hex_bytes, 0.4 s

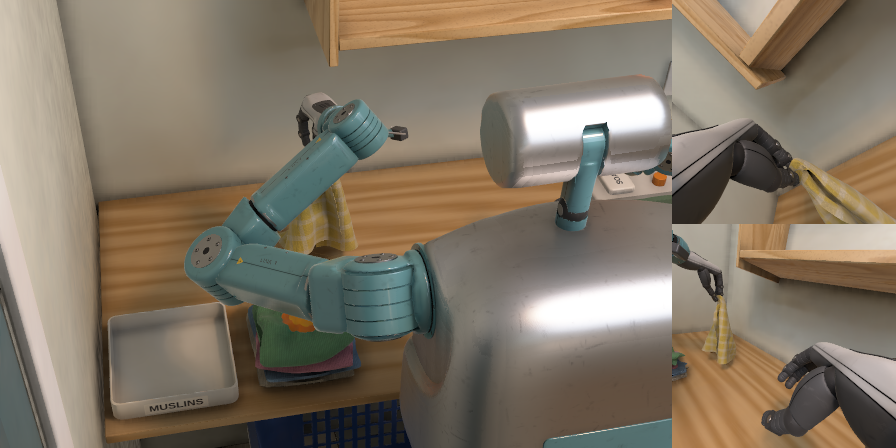R 374 1022 1323, -53 84 -9, -46 -20 86, 45, tips 15 17 124, 21 77 125, 4 77 125. L -28 946 1357, -19 91 38, 42 42 -80, 0, tips 15 -37 126, 22 -51 126, 3 -49 127. Base. Camera 1234, 1 64 77, 100 -1 0

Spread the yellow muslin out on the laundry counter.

7D67C67DC7A994E8C6898800800800800800800800800800A9185F6578A4906A42FE7800800800800800800800800800800800800
